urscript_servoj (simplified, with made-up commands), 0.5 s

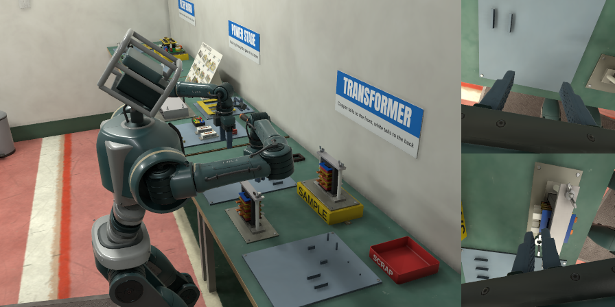R joints 98 18 -92 98 -83 89 -32, 420 -12 983, 0 0 -100, -93 -37 0, 11. L joints 103 66 -96 114 -83 93 47, 406 296 997, 0 0 -100, 0 -100 0, 67. Torso joints 379. Base. Camera -149 -1358 1776, 29 85 -43, 94 -34 -4
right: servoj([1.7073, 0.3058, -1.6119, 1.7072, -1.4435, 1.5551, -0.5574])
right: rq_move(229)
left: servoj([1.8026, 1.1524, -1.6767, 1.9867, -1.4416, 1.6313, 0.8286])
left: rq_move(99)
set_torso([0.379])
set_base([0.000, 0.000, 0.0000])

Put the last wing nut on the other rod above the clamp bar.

right: servoj([1.7252, 0.1088, -1.6033, 1.6465, -1.4158, 1.5441, -0.5443])
right: rq_move(254)
left: servoj([1.8018, 1.1527, -1.6769, 1.9877, -1.4421, 1.6302, 0.8292])
